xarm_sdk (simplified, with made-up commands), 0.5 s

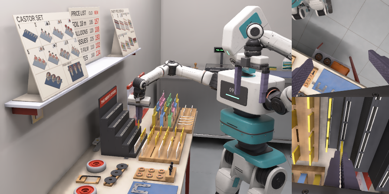R 470 -447 119, -10 -23 -97, 77 -63 7, 4. L 329 300 444, 0 0 -100, 0 100 0, 128. Base. Camera 1276 1258 807, -43 -86 -27, -89 45 -1
right.set_servo_cartesian([470.4, -446.5, 118.7, 175.6, 14.0, 49.9])
right.set_gripper_position(26)
left.set_servo_cartesian([329.2, 299.8, 443.8, -179.9, 0.1, -179.9])
left.set_gripper_position(850)
base.move(0.0, 0.0, 0.0)

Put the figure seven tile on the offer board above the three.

right.set_servo_cartesian([471.8, -451.6, 108.2, 180.0, 11.7, 50.8])
right.set_gripper_position(0)
left.set_servo_cartesian([329.7, 300.0, 443.6, -179.9, 0.0, -179.9])
